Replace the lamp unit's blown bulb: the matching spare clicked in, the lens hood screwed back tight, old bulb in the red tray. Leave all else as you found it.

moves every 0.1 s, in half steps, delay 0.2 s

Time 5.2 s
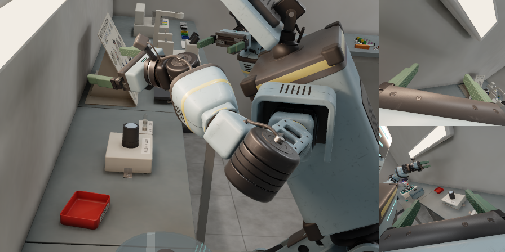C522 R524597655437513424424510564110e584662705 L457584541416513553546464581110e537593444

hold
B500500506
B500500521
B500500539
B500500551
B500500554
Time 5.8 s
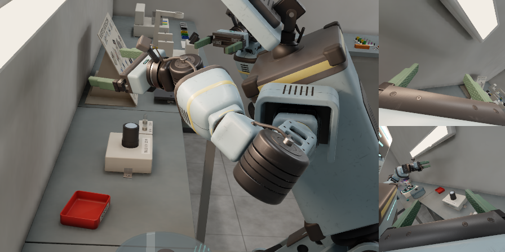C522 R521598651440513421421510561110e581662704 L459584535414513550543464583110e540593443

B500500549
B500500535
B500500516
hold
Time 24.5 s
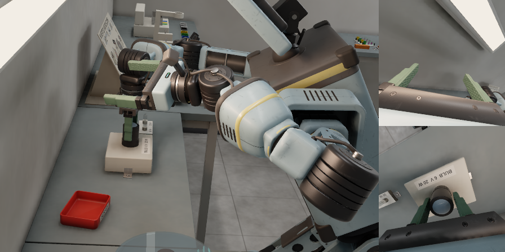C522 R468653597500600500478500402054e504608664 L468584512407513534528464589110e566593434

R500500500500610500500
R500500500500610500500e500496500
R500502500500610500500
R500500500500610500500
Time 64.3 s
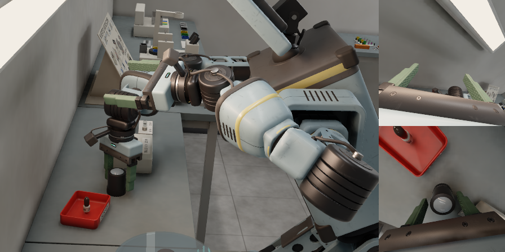C522 R467668551500600500424500565071e504608618 L468584512407513534528464589110e566593434

R500500500500500500460
R500500500500500500464
hold
hold
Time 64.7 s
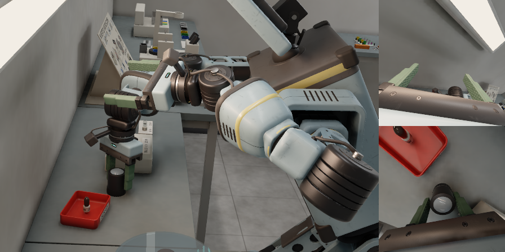C522 R467668551500600500424500565049e503608619 L468584512407512534528464589110e566593434

hold
R500488500
R500474500
R500452500
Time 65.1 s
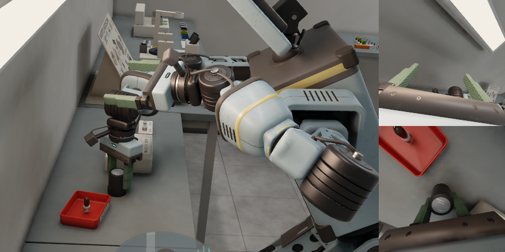C522 R467668551500600500424500565046e503608619 L468584512407513534528464589110e566593434

R499434502
R501424511
R502424523
R502438544
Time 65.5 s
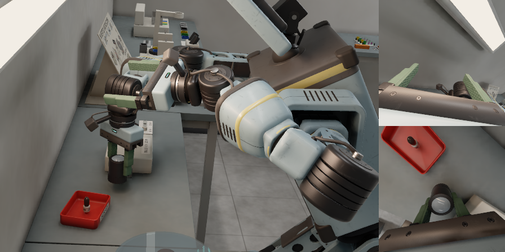C522 R467656551500600500424500565046e504603619 L468584512407512534528464589110e566593434

R503454565
R504470584
R505480595
R506482599e502486598
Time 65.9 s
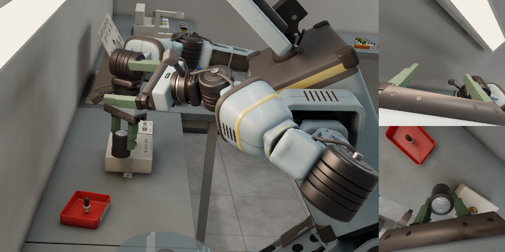C522 R467643562499600500424499565046e502596629 L468584512407512534528464589110e566593434

R506482597e507488593
R507484595e513490589
R506490589
R503510569
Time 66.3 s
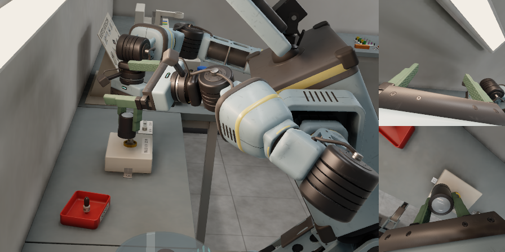C522 R468640584499600500424500565046e502593650 L468584512407512534528464589110e566593434

R502530546
R499552525
R500560508
R500550500
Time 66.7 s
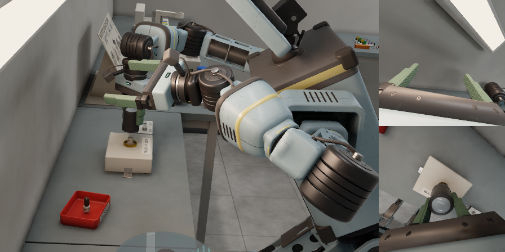C522 R469643597500600500424500565046e505594665 L468584512407512534528464589110e566593434

R500534500
R500518500
R500508500
hold
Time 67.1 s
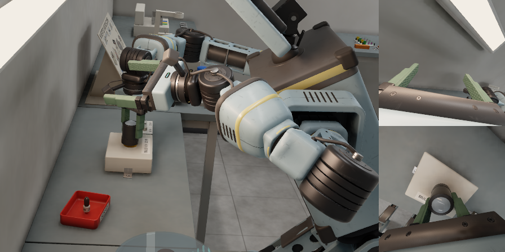C522 R469653598500600500424500565047e505600666 L468584512407513534528464589110e566593434

hold
R499504498500518500500
R501504498500534500500
R499504498500538500500
R499502498500540500500
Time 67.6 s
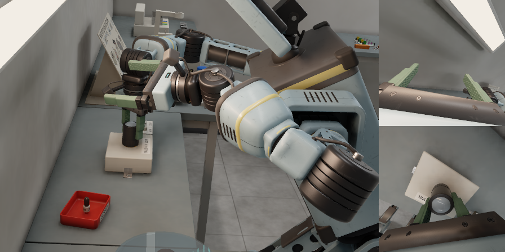C522 R469654598500600500428500569046e505601667 L468584512407512534528464589110e566593434

R499502498500540500500
R499502498500540500500
R499502498500540500500
R499502498500540500500
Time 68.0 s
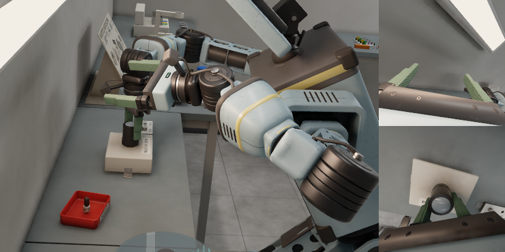C522 R470654598500600500451500587046e505600666 L468584512407512534528464589110e566593434

R499502498500540500500
R499502498500540500500
R499502498500540500500e501492498
R497502497500540500500
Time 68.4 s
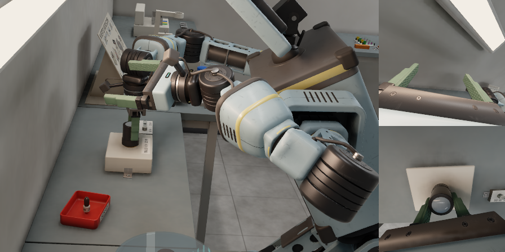C522 R470654597500600500478500598046e505600666 L468584512407512534528464589110e566593434

R497502497500538500500
R497502497500538500500
R497502497500540500500
R497502497500540500500
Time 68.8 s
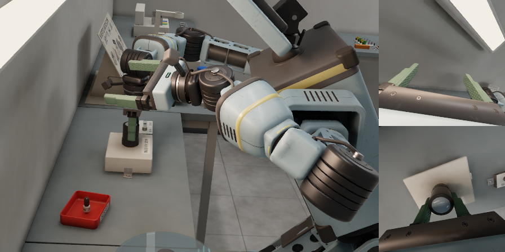C522 R470654597500600500507500600046e505599666 L468584512407512534528464589110e566593434

R497502497500540500500
R497502497500540500500
R497502497500540500500
R496502499500538500500
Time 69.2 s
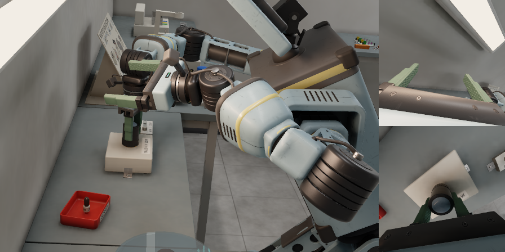C522 R470654596500600500536500593046e504599665 L468584512407512534528464589110e566593434

R496502499500538500500
R496502499500540500500
R496502499500540500500
R496502499500540500500
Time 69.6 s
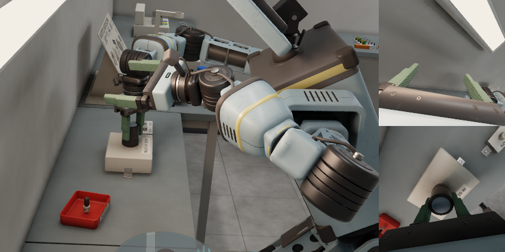C522 R470654596500600500562500579046e504598665 L468584512407512534528464589110e566593434

R496502499500540500500
R496502499500536500500e501490498
R496502499500522500500
hold
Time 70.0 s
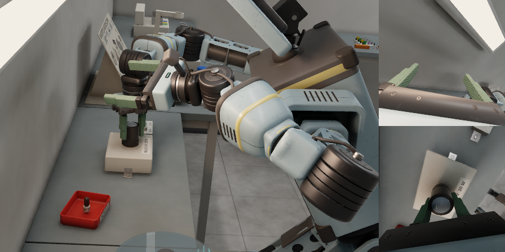C522 R469654595500600500582500557046e504598664 L468584512407512534528464589110e566593434

R498502499500502500500
hold
hold
R500500500
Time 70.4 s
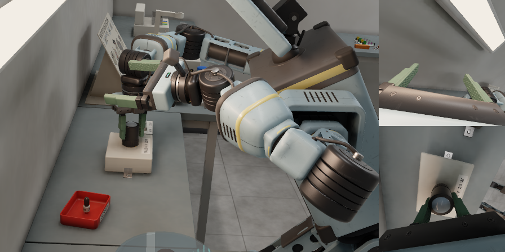C522 R469654595500600500587500549046e504597664 L468584512407512534528464589110e566593434

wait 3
R500500500500500500510
R500500500500500500508
hold
hold
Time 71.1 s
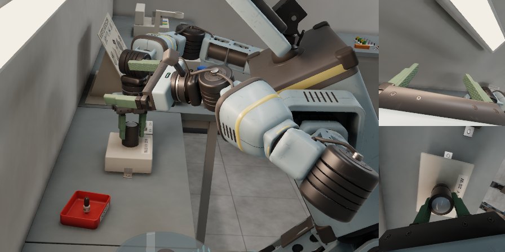C522 R469654595500600500588500548054e504597664 L468584512407513534528464589110e566593434

hold
R497502503500486500500
R493502509500468500500
R493502509500442500500
R497500503500416500500
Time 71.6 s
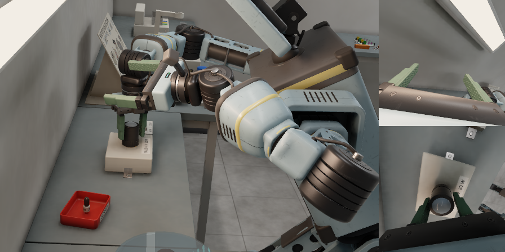C522 R469654596500600500584500555054e504597664 L468584512407512534528464589110e566593434

R500500500500402500500
R500500500500398500500
R500500500500398500500
R500500500500398500500e500500500
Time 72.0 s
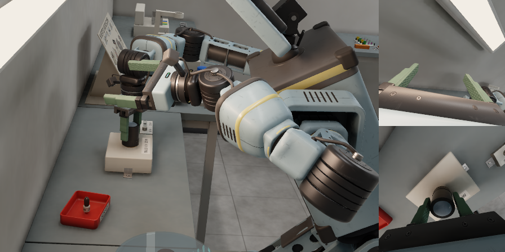C522 R468654597500600500534500594054e504599665 L468584512407513534528464589110e566593434

R500500500500398500500
R500500500500398500500
R500502500500398500500
R500500500500398500500
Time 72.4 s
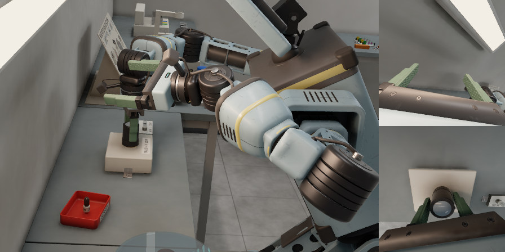C522 R468654597500600500459500591054e504599665 L468584512407512534528464589110e566593434

R500498500500398500500
R500500500500398500500
R500502500500398500500
R500500500500398500500e500498500
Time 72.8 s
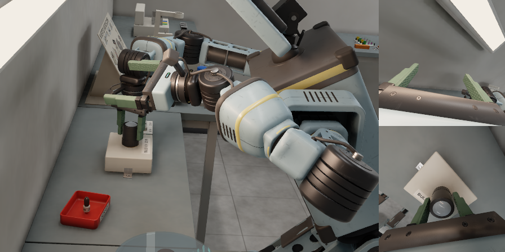C522 R468654597500600500407500537054e504601665 L468584512407513534528464589110e566593434

R500500500500398500500
R500500500500398500500
R500500500501398498500
R500498500501400498500
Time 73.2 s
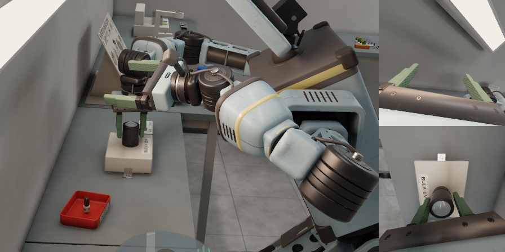C522 R468654597499600500408500461054e504602665 L468584512407513534528464589110e566593434

R500500500500398500500
R500500500500398500500
R500500500500398500500e500498500
R500500500500398500500
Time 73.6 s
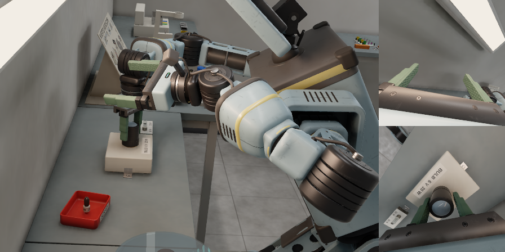C522 R468654597500600500461500408054e504603665 L468584512407512534528464589110e566593434

R500500500500398500500
R500500500500398500500
R500500500500398500500
R500500500500402500500
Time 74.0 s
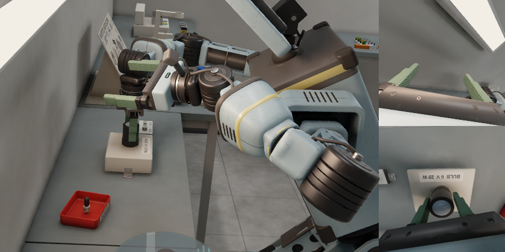C522 R468654597500600500536500407054e504603665 L468584512407513534528464589110e566593434

R500502500500434500500
R500500500500474500500
R500500500
R500500500500500500474
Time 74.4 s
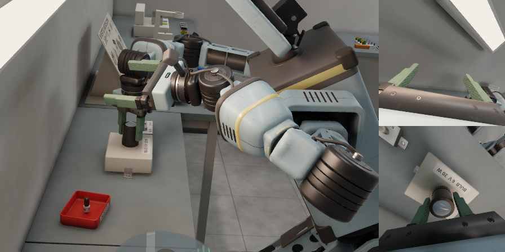C522 R468654597500600500582500442054e504605665 L468584512407512534528464589110e566593434

hold
hold
hold
R500500500500504500500
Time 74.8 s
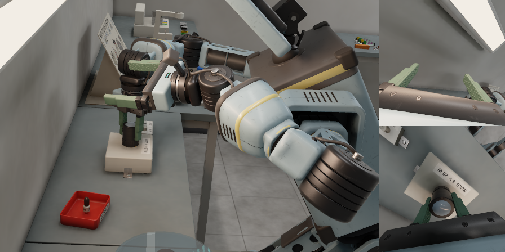C522 R468654597500600500582500443046e504605665 L468584512407512534528464589110e566593434

R500500500500538500500
R500500500500580500500e500492500
R500500500500604500500
R500500500500610500500
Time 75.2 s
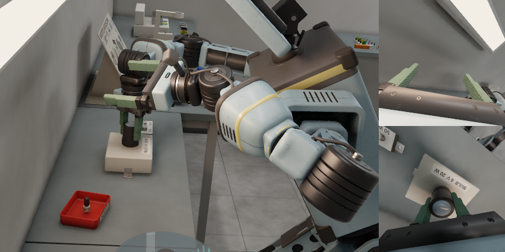C522 R468654597500600500561500421046e504604665 L468584512407513534528464589110e566593434

R500500500500610500500
R500500500500610500500
R500500500500610500500
R500500500500610500500e499490496
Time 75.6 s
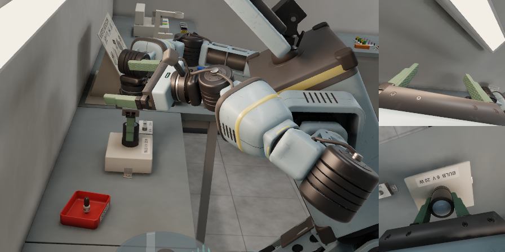C522 R468654597500600500493500400046e504604665 L468584512407513534528464589110e566593434

R501500498500610500500
R501500498500610500500
R499500498500610500500
R499500498500610500500
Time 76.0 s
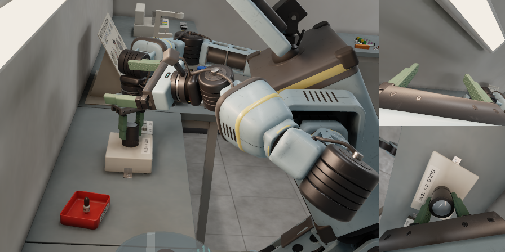C522 R468654597500600500422500438046e504602665 L468584512407512534528464589110e566593434

R499500498500610500500
R499500498500610500500e501488498
R499500498500610500500
R499500498500610500500
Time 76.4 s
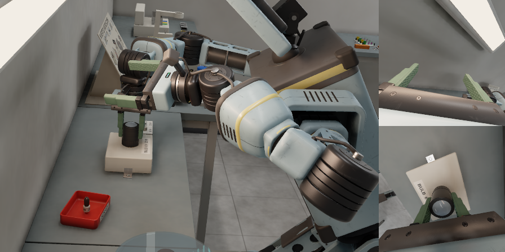C522 R468654597500600500401500516046e504602665 L468584512407512534528464589110e566593434

R499500498500610500500
R497500497500610500500
R497500497500610500500
R496500499500610500500
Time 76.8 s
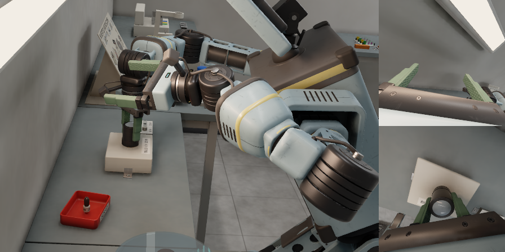C522 R468654597500600500445500584046e504600665 L468584512407512534528464589110e566593434

R496500499500610500500e501488498
R496500499500610500500
R496500499500610500500
R496500499500610500500
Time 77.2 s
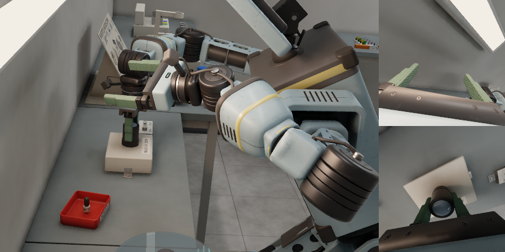C522 R468654597500600500525500597046e504599665 L468584512407512534528464589110e566593434

R498500499500610500500
R498500499500610500500
R498500499500610500500
R498500501500608500500
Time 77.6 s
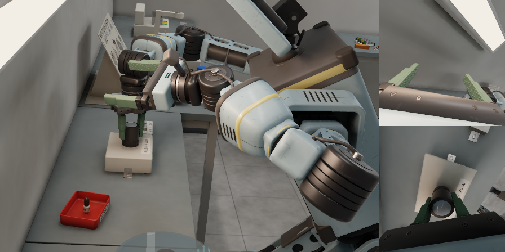C522 R468654597500600500588500547046e505598665 L468584512407512534528464589110e566593434

R498500501500574500500e500488500
R498500501500528500500
hold
hold
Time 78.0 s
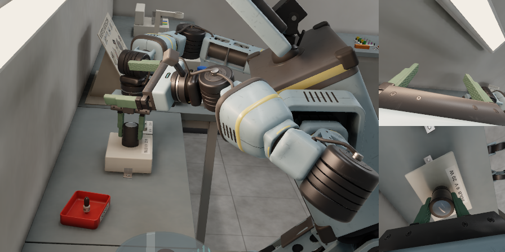C522 R468654597500600500599500485046e505596665 L468584512407512534528464589110e566593434

R498500499500500500510
R498500499500500500508
hold
hold
R502500501500496500500
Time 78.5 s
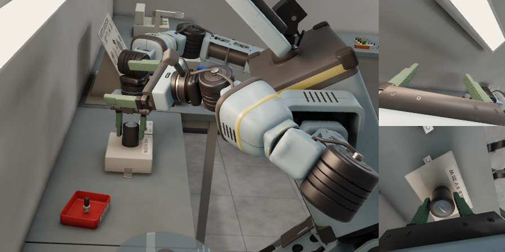C522 R468654597500600500599500484054e505596665 L468584512407512534528464589110e566593434

R502500501500462500500
R500500500500420500500
R500500500500396500500
R500500500500390500500
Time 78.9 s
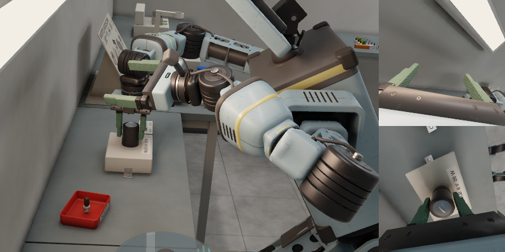C522 R468654597500600500600500496054e505596665 L468584512407512534528464589110e566593434

R499500502500390500500
R499500502500392500500
R500500500500392500500e501500502
R500500500499390502500
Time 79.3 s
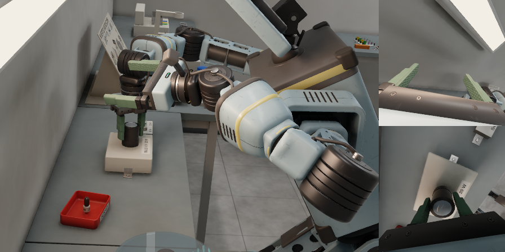C522 R468654597500600500572500569054e504599665 L468584512407513534528464589110e566593434

R501500498499390502500
R500502500500390500500
R500502500502390501500
R500500500500390500500
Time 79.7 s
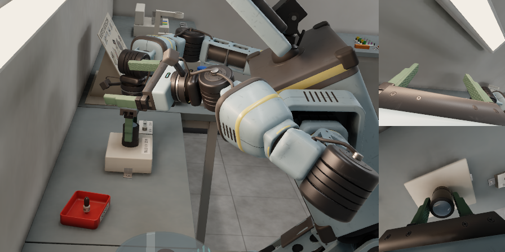C522 R468654597500600499498501600054e504600665 L468584512407512534528464589110e566593434

R501498498500390500500
R500500500500392500500
R500502500500392500500e500498500
R499500502500390500500
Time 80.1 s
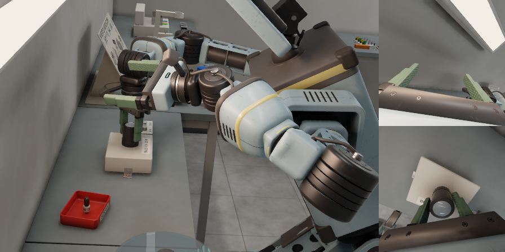C522 R468654597500600500424500565054e504601665 L468584512407513534528464589110e566593434

R500498500500390500500
R500500500500390500500
R500502500500390500500
R500500500500390500500
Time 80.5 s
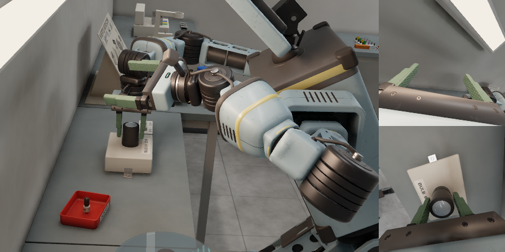C522 R468654597500600500401500489054e504602665 L468584512407513534528464589110e566593434

R500500500500390500500
R500500500500390500500
R500500500500392500500e500498500
R500500500500392500500
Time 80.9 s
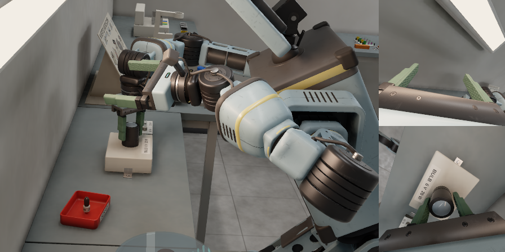C522 R468654597500600500442500419054e504603665 L468584512407512534528464589110e566593434

R500500500500390500500
R500500500500390500500
R500500500502390501500
R500500500502394501500
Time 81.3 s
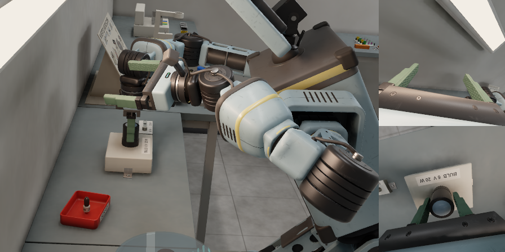C522 R468654597500600499520499402054e504604665 L468584512407513534528464589110e566593434

R500500500500428500500
R500500500500470500500
R500500500500494500500
R500500500500500500474
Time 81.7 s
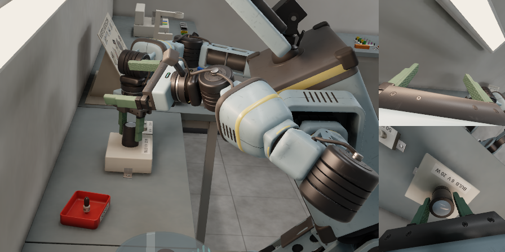C522 R468654597500600500579500439054e504605665 L468584512407512534528464589110e566593434

hold
hold
hold
R498500499500504500500
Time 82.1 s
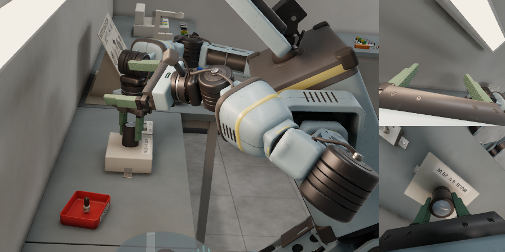C522 R468654597500600500581500442046e504605665 L468584512407512534528464589110e566593434

R498500499500538500500e501492502
R498500499500582500500
R500500500500606500500
R500500500500610500500
